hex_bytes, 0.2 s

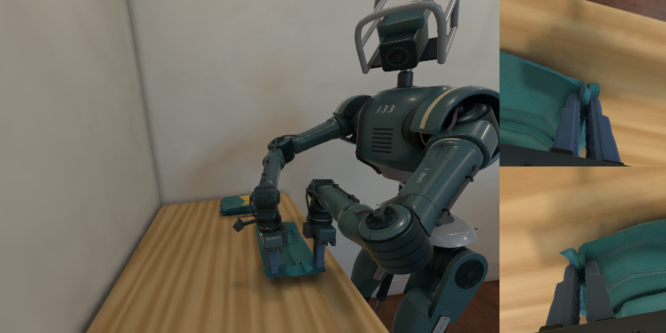R 34 450 648, 4 100 -1, -9 1 100, 8. L 161 450 663, -8 100 -5, 10 -4 -99, 8. Base. Camera 510, -2 23 97, 100 7 0

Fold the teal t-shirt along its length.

7FB83575C83B80C7F9F017F57BF74D7D27FB806EF5800800800
